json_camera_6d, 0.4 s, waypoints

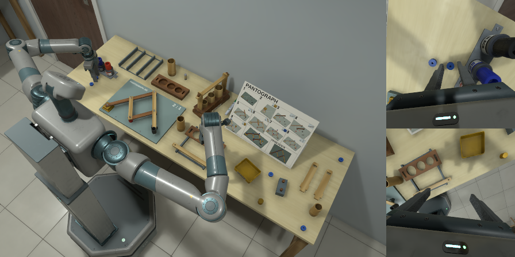R 71 113 1522, 0 55 83, 37 78 -51, 128. L -603 -321 2037, 0 55 83, 6 -83 55, 44. Base. Camera 1534, 0 -55 -83
{"right": {"position": [0.071, 0.113, 1.522], "rotation": [0.929, -0.307, 0.206, 0.370, 0.775, -0.512], "gripper": 0.128}, "left": {"position": [-0.603, -0.321, 2.037], "rotation": [-0.998, -0.046, 0.031, 0.055, -0.831, 0.554], "gripper": 0.044}, "base": [0.000, 0.000, 0.000]}

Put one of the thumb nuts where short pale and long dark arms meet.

{"right": {"position": [0.071, 0.113, 1.522], "rotation": [0.929, -0.307, 0.206, 0.370, 0.775, -0.512], "gripper": 0.128}, "left": {"position": [-0.603, -0.321, 2.036], "rotation": [-0.998, -0.045, 0.031, 0.055, -0.831, 0.553], "gripper": 0.012}, "base": [0.000, 0.000, 0.000]}
